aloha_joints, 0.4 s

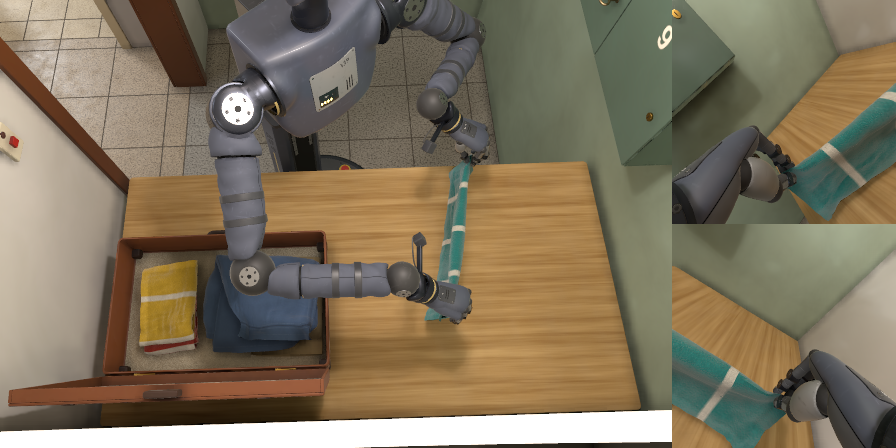R joints 59 34 -71 89 51 -44 19, 628 -69 175, 14 11 -98, 78 60 18, 0, tips 14 38 125, 22 52 126, 1 53 126, -13 47 122, -28 49 109. L joints 13 45 -47 142 -8 -109 82, 386 235 174, 15 9 -98, -84 -51 -18, 1, tips 17 -36 124, 22 -53 126, 9 -53 125, -12 -47 121, -28 -49 110. Torso joints 797. Base. Camera 662 -431 1402, -28 21 -94, 65 76 -2
[0.219, 0.786, -0.825, 2.478, -0.147, -1.906, 1.428, 0.02, 0.017, -0.036, 0.124, 0.022, -0.053, 0.126, 0.009, -0.053, 0.125, -0.012, -0.047, 0.121, -0.028, -0.049, 0.110, 1.027, 0.591, -1.233, 1.552, 0.891, -0.773, 0.323, 0.00, 0.014, 0.038, 0.125, 0.022, 0.052, 0.126, 0.001, 0.053, 0.126, -0.013, 0.047, 0.122, -0.028, 0.049, 0.109, 0.797, 0.000, 0.000, 0.000]

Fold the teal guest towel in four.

[0.195, 0.864, -0.850, 2.422, -0.289, -1.771, 1.467, 0.00, 0.021, -0.080, 0.098, 0.019, -0.024, 0.112, 0.005, -0.041, 0.118, -0.012, -0.047, 0.121, -0.028, -0.049, 0.110, 0.995, 0.514, -1.224, 1.446, 0.790, -0.591, 0.346, 0.00, 0.022, 0.086, 0.096, 0.018, 0.024, 0.111, 0.005, 0.038, 0.118, -0.013, 0.047, 0.121, -0.027, 0.049, 0.109, 0.798, 0.000, 0.000, 0.001]
